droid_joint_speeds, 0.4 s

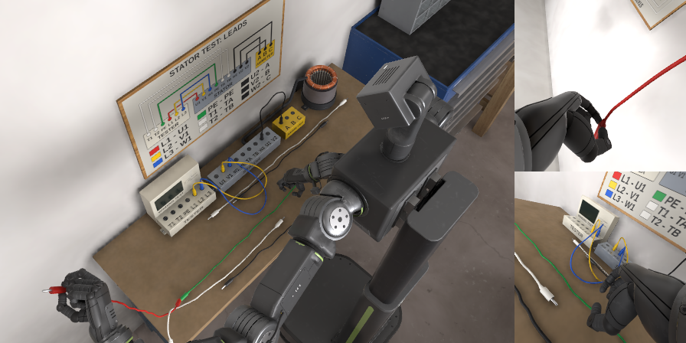R joints 2 22 -58 122 -6 -68 51, 315 36 921, -5 23 -97, 95 31 3, 10, tips 14 23 90, 15 55 92, 5 36 62, -8 33 55, -18 33 50. L joints -47 73 116 63 -48 66 63, 254 733 1553, 87 48 12, -36 79 -50, 2, tips 15 -29 90, 15 -48 92, 5 -38 52, -8 -36 47, -18 -35 42. Torso joints 878. Base. Camera -180 704 2383, 37 -38 -85, -72 -70 1

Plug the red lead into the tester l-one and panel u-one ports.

[-0.02, -0.41, -0.24, -0.43, -0.30, 0.04, 0.12, 0.88, 0.000, 0.000, 0.000, 0.000, 0.000, 0.000, 0.000, 0.000, 0.000, 0.000, 0.000, 0.000, 0.000, 0.000, 0.000, 0.00, 0.00, 0.00, 0.01, 0.00, 0.00, 0.01, 1.00, 0.000, 0.000, 0.000, 0.000, 0.000, 0.000, 0.000, 0.000, 0.000, 0.000, 0.000, 0.000, 0.000, 0.000, 0.000, -0.001, 0.000, 0.000, 0.000]
